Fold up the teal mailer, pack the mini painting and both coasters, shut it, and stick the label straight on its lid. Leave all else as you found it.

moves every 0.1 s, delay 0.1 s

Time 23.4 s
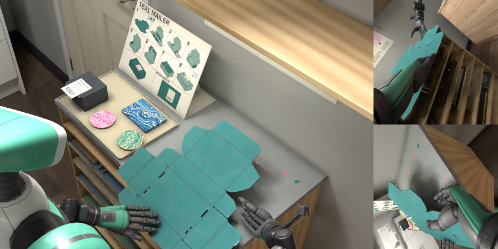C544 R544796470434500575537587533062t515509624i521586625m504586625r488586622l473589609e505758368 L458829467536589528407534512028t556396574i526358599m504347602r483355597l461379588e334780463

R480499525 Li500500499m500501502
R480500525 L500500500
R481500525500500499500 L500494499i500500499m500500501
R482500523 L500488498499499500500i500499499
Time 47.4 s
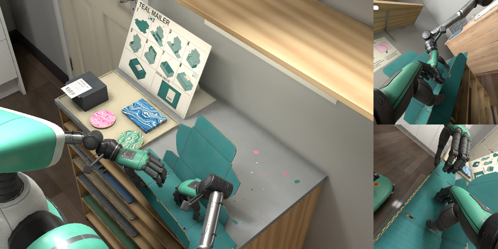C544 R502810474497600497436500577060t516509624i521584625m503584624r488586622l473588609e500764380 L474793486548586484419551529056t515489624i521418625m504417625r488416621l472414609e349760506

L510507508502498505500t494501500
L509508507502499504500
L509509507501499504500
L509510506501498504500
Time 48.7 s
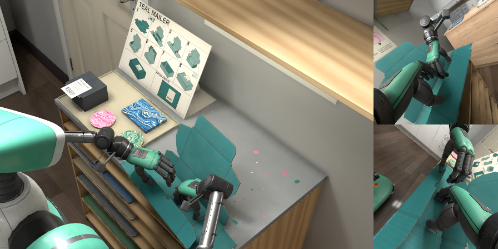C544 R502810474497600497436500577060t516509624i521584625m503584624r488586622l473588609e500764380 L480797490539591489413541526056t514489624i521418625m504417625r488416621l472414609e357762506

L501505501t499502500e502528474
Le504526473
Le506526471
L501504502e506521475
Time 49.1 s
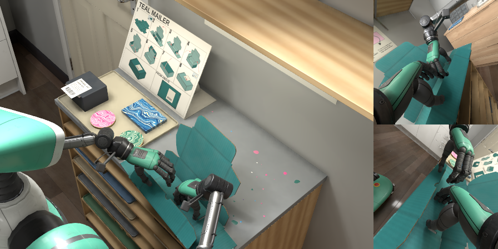C544 R502810474497600497436500577060t516509624i521584625m503584624r488586622l473588609e500764380 L480797491540591489413541526057t514490624i521418625m504417625r488416621l472414609e358772497

Le503512486
hold
Lt499501501
hold
hold
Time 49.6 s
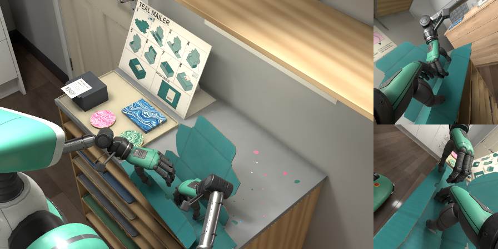C544 R502810474497600497436500577060t516509624i521584625m503584624r488586622l473588609e500764380 L480797491540591489413541526057t515489624i521418625m504417625r488416621l472414609e359777491

L502505501
L502507501
L502508501
L503509502
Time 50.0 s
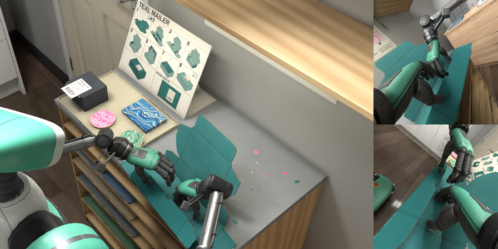C544 R502810474497600497436500577060t516509624i521584625m503584624r488586622l473588609e500764380 L480798491540591489413541526057t515489625i521418625m504417625r488416621l472414609e359777491

L503509502
hold
L498503498499501499500t497501499
L491494494498503496500
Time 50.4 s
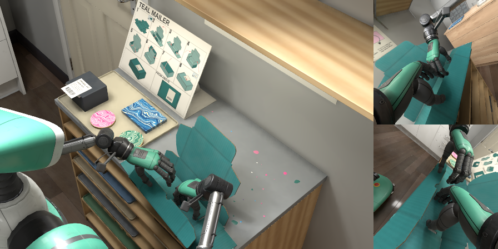C544 R501810474497600497436500577060t515509624i521584625m503584624r488586622l473588609e500764380 L480798491539591489412541526056t516489625i521418625m504417625r488416621l472414609e360777491

L485488490497504492500
L480487488496505489500t498501500
R500514497 L477492487495506486500
R500512497 L476499487494506484500t499499500
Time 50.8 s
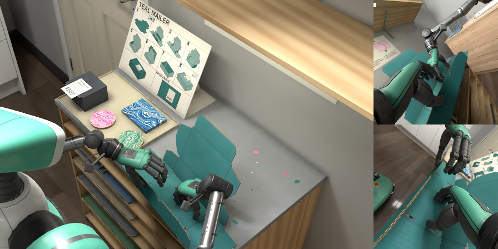C544 R501810474497600497436500576060t516509624i521584625m503584624r488586622l473588609e500764380 L473793486549585483420552529059t514491624i521418625m504417625r488416621l472414609e352776489

R501510497 L476499490494504487500
R501509496 L478492493496502492500t501498500
R502508496 L481481496497497498500t502499500
R503508495499498501500 L486471497497491502500i500499500m500499500
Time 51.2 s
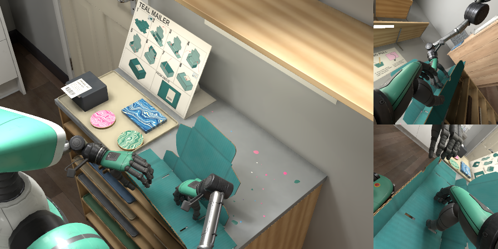C544 R502810474496600497436500576059t516510624i521584625m503584624r488586622l473588609e500764379 L464790482561575476430566529057t514490624i521418625m504417625r488416621l472414609e340776482

R504508495499497501500 L491474500494488505500t501502500i500497500m500497500r500498500l500498500
R505508494500496501500 L494488504489488506500
R506508494500496501500 L496502508486489506500
R507508494499496501500 L497506509484490506500
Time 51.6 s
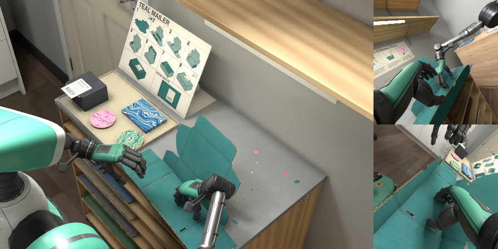C544 R502810473496600497432499574056t517514624i521584625m503586625r488586622l473588609e500763380 L460782483560577477423563509061t515491624i521415625m504415625r488415621l472412609e332770483

R507508495499497501500 L498507509484491507500
R508508495499497501500 L498507509485491507500
R507509495499497500500 L497507509485490506500
R505511496 L497507509485490506500
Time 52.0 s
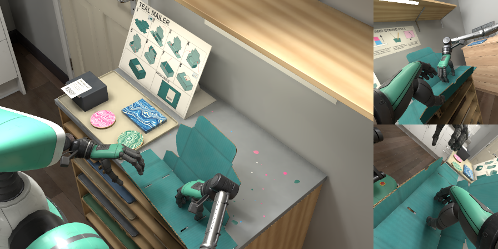C544 R504810472496600497429499571054t518516624i521584625m504587625r488586622l473588609e500763381 L458784486557576468418555486062t515491624i521415625m504415625r488414621l472412609e330770481

R503512496 L497507509485490507500
L497507509484490507500
L497507510484490507500
R504512496499500501500 L497507509485490507500
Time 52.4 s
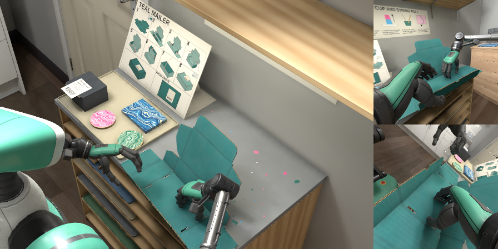C544 R504810472496600497428500570054t518516624i521584625m504587624r488586622l473588609e501762381 L456787489556572459417542463062t515491624i521415625m504415625r488414621l472412609e329770479

L498507509485490506500
L498507509485490506500
L497507509485490507500
L497507509485490507500
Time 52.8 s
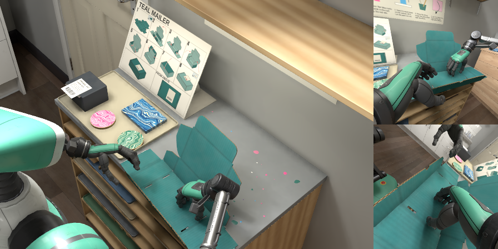C544 R504810472496600497429500570054t518516624i521584625m504587624r488586622l473588609e501762381 L454789493556567452421525444062t515491624i521415625m504415625r488414621l472412609e329772476

L498505507488493505500
L500503504
hold
hold
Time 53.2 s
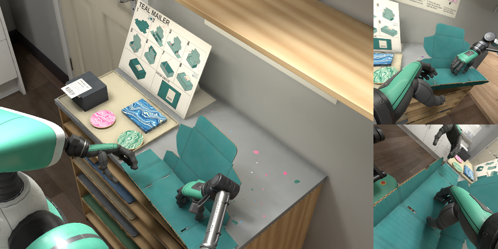C544 R504810472496600497429500570054t518516624i521584625m504587624r488586622l473588609e501762381 L453791495556563447425513435062t515491624i521415625m504415625r488414621l472412609e329773474

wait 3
L503501500
hold
L503501500
hold
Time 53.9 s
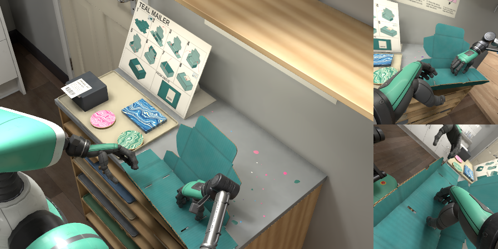C544 R504810472496600497429500570054t518516624i521584625m504587624r488586622l473588609e501762381 L454791494556564447425513436062t515491624i521415625m504415625r488414621l472412609e329773474

hold
L505510510499502501500
L508520520498504502500
L509524525498506502500
L511522524499506502500
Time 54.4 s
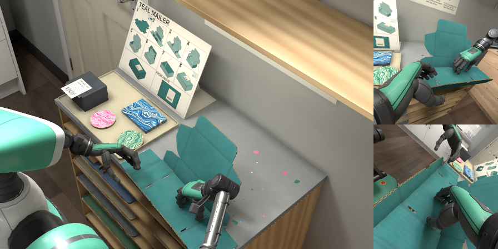C544 R504810472496600497429500570054t518516624i521584625m504587624r488586622l473588609e501762381 L455796499553564444422511438062t515491624i521415625m504415625r488414621l472412609e332773477

L518514521
L526505517500501501500
L532499512
L533498507
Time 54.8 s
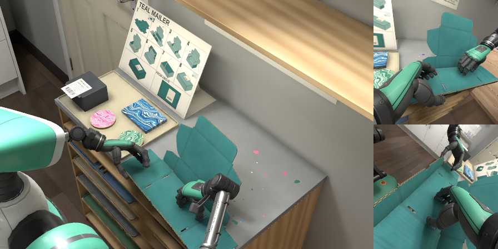C544 R504810472496600497429500570054t518516624i521584625m504587624r488586622l473588609e501762381 L462800507549564441419509442062t515492624i521415625m504415625r488414621l472412609e341775484

L532499498
L530499490
L524500484
L518501481t503498501
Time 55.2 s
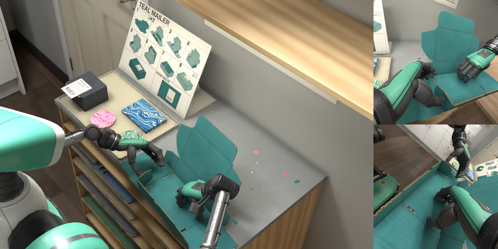C544 R504810472496600497429500570054t518516624i521584625m504587624r488586622l473588609e501762381 L474799506549564441419509442064t513494624i521415625m504415625r488414621l472412609e352778487

L514501481t503497501
L510501486t503498500
L503501497t502499500
L496501508t502500500
